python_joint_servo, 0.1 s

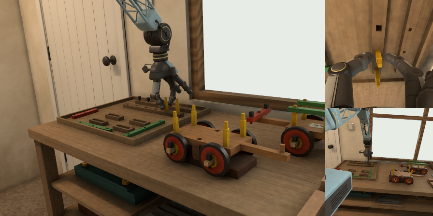R joints 2 59 8 78 -11 38 1, 880 43 880, 9 1 -100, 98 15 9, 24, tips 0 -25 175, 30 124 157, 0 23 178, -30 125 157. Torso joints 603. Camera 123 -890 1181, 60 76 -26, 77 -63 -6
arm.servo_j([0.041, 1.035, 0.147, 1.360, -0.185, 0.670, 0.017])
arm.gripper.move(0.024)
arm.move_thumb(0.000, -0.025, 0.175)
arm.move_index(0.030, 0.124, 0.157)
arm.move_middle(0.000, 0.023, 0.178)
arm.move_ring(-0.030, 0.125, 0.157)
torso.move(0.603)

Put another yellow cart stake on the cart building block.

arm.servo_j([0.041, 1.034, 0.147, 1.361, -0.185, 0.669, 0.017])
arm.gripper.move(0.020)
arm.move_thumb(0.000, -0.022, 0.175)
arm.move_index(0.030, 0.124, 0.158)
arm.move_middle(0.000, 0.019, 0.178)
arm.move_ring(-0.030, 0.125, 0.156)
